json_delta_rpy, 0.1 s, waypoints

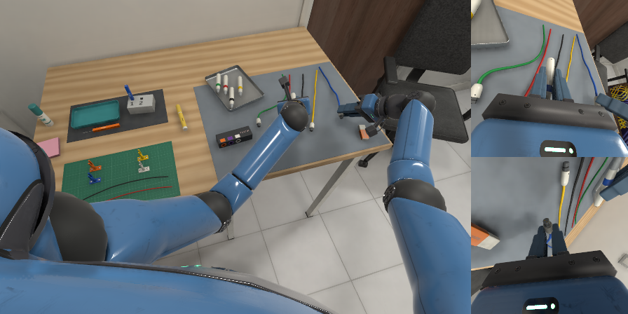R 767 -144 56, 34 66 -67, -19 75 64, 15. L 733 28 77, 84 6 -54, 26 -92 29, 17. Camera 96 22 690, 50 17 -85, 32 -95 0

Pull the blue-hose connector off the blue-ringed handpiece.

{"right": {"position": {"x": 2.1, "y": 2.8, "z": -1.3}, "rotation": {"roll": -1.8, "pitch": -0.4, "yaw": 0.3}, "grip": 0.00}, "left": {"position": {"x": 14.2, "y": 30.0, "z": 2.3}, "rotation": {"roll": 2.7, "pitch": 0.7, "yaw": 0.8}, "grip": 0.00}}
